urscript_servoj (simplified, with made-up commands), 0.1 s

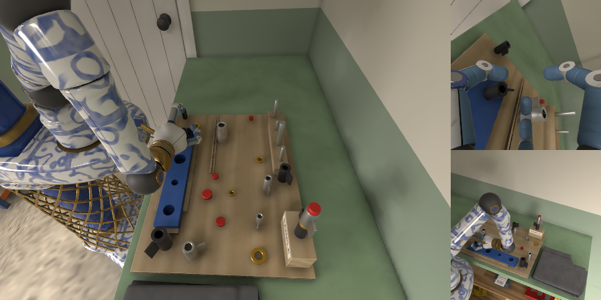R joints 36 41 -2 127 58 83 -109, 364 28 953, 11 96 -24, 89 2 46, 51, tips 0 -33 135, 29 17 136, -29 17 136. Torso joints 535. Base. Camera 532 -466 1402, -6 64 -76, 100 4 -4
servoj([0.6217, 0.7214, -0.0406, 2.2196, 1.0049, 1.4541, -1.9076])
rq_move(163)
set_thumb([0.000, -0.033, 0.135])
set_index([0.029, 0.017, 0.136])
set_middle([-0.029, 0.017, 0.136])
set_torso([0.535])
set_base([0.000, 0.000, 0.0000])

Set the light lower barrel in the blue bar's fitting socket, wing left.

servoj([0.5778, 0.6136, -0.0604, 2.2458, 0.9987, 1.3868, -1.8371])
rq_move(117)
set_thumb([0.000, -0.050, 0.146])
set_index([0.043, 0.025, 0.146])
set_middle([-0.043, 0.025, 0.146])
